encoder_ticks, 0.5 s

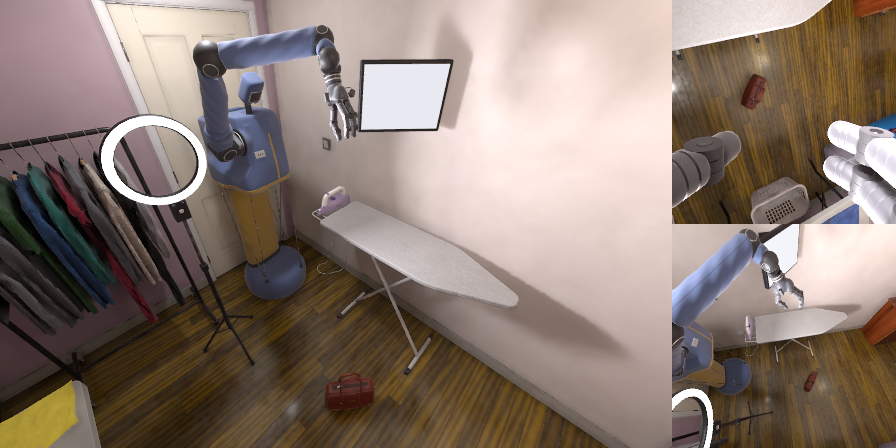R joints 146 17 -125 77 -83 32 163, 877 -170 1541, 37 -13 -92, 84 -38 39, 68, tips 0 -46 177, 15 44 178, -15 44 178. Torso joints 737. Camera 1464 -1001 1839, -49 65 -59, 80 60 0
3711,2241,631,2923,1109,2410,3902,68,0,-46,177,15,44,178,-15,44,178,737

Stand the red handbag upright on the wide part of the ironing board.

3712,2237,629,2917,1106,2414,3897,69,0,-46,177,15,45,178,-15,45,178,685
